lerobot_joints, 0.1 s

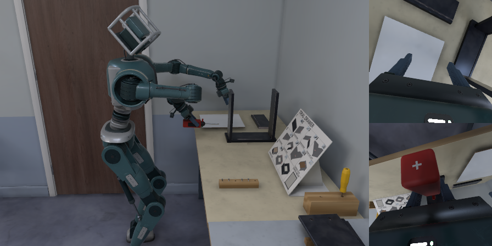R joints 82 -10 -113 101 41 -91 -58, 386 108 109, 67 0 -75, 2 100 1, 42. L joints 79 51 -87 79 -105 61 39, 614 324 151, 40 -6 -91, 11 -99 11, 90. Torso joints 401. Base. Camera 258 -1728 829, 3 93 -36, 100 -3 -1
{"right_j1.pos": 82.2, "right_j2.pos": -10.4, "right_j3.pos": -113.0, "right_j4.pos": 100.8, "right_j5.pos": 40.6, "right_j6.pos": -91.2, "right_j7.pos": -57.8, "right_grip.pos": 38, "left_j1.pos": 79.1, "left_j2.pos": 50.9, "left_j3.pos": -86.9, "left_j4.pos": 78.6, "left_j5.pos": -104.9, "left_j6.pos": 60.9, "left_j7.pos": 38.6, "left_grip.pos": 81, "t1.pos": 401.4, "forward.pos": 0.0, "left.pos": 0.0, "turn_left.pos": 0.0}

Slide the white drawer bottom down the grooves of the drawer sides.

{"right_j1.pos": 82.2, "right_j2.pos": -10.4, "right_j3.pos": -112.9, "right_j4.pos": 100.9, "right_j5.pos": 40.7, "right_j6.pos": -91.3, "right_j7.pos": -57.8, "right_grip.pos": 29, "left_j1.pos": 75.9, "left_j2.pos": 52.9, "left_j3.pos": -86.5, "left_j4.pos": 75.6, "left_j5.pos": -102.1, "left_j6.pos": 54.7, "left_j7.pos": 23.3, "left_grip.pos": 81, "t1.pos": 401.5, "forward.pos": 0.0, "left.pos": 0.0, "turn_left.pos": 0.0}
